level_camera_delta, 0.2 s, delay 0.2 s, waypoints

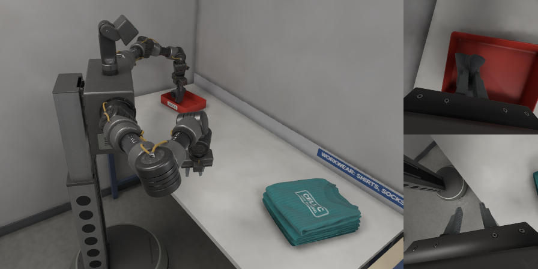R 14 775 956, -6 94 34, 98 0 18, 39. L -99 936 2050, 0 93 36, 68 26 -68, 12. Base. Camera 1046, 3 53 84, 100 -6 0

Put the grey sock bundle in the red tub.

R500500500 L507521493498501497495 B500500500
